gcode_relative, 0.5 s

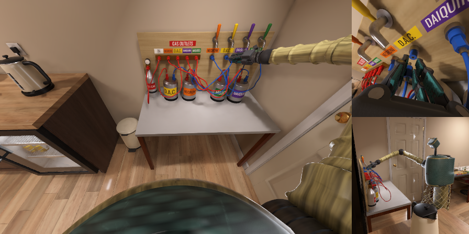R 1003 -547 356, 85 42 -31, -3 -57 -82, 19. Base. Camera 131 -10 687, 69 -8 -72, -12 -99 0

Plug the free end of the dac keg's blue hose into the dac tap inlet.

G91 G1 X8.3 Y-1.3 Z-4.7 A-0.1 B0.3 C-0.6 S0.0
M100 (base) -0.3 0.0 0.0
